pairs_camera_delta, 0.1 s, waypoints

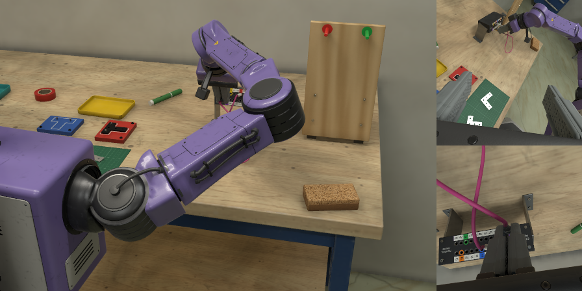R 12 -123 1410, 12 50 86, -97 -11 19, 7. L -464 -343 1237, 85 47 23, 16 18 -97, 94. Base. Camera 717, 0 -87 -49

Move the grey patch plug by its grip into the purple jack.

R: position x=+2 y=-1 z=+8 rotation rx=+0.0 ry=+0.0 rz=+0.1 grip=-7 | L: position x=+0 y=+0 z=+0 | base forward=+0 left=+0 turn_left=+0.0
